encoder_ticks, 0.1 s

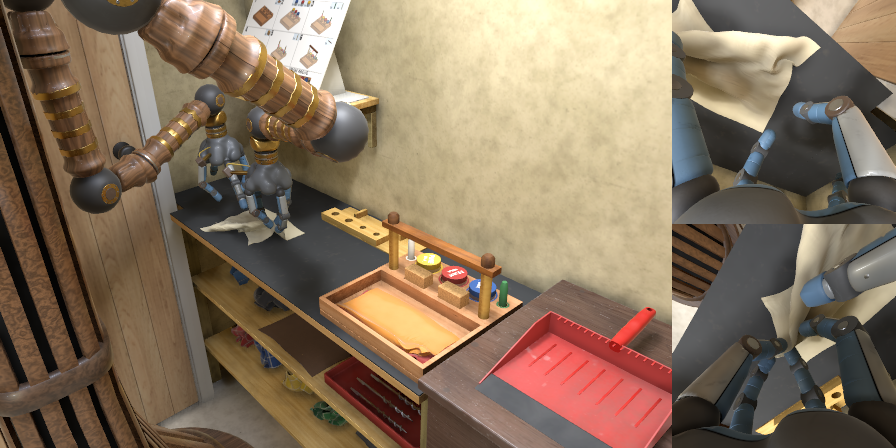R joints 7 52 -96 86 52 -80 86, 515 168 856, 0 4 -100, 100 -4 0, 0, tips 0 -7 177, 43 0 179, 0 13 181, -33 0 179. L joints 9 -1 10 112 1 -109 -31, 507 388 878, 5 0 -100, -98 20 -4, 43, tips 0 31 179, 145 0 158, 0 -32 178, -146 0 158. Torso joints 522. Base. Camera -172 -1010 1531, 54 71 -46, 78 -63 -5
2132,2638,952,3025,2642,1139,3022,0,0,-7,177,43,0,179,0,13,181,-33,0,179,2151,2040,2167,3321,2061,813,1701,43,0,31,179,145,0,158,0,-32,178,-146,0,158,522,0,0,2048

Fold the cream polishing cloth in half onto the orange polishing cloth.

2132,2638,952,3025,2642,1139,3022,0,0,-5,176,43,0,179,0,5,177,-33,0,179,2147,2034,2162,3320,2065,807,1731,44,0,32,179,146,0,157,0,-32,179,-146,0,158,522,0,0,2048
